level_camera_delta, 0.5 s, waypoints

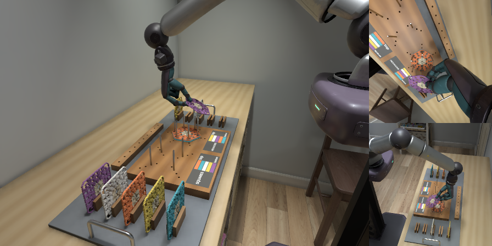R 12 262 740, 80 59 10, -60 80 2, 0, tips 15 40 124, 23 55 125, 7 55 125, -10 43 56, -22 42 51. Base. Camera 421, 0 43 90, 100 0 0

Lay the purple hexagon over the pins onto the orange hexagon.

R455526466497489459500t501517493i498492497m498492496r500500500l500500500 B499500500
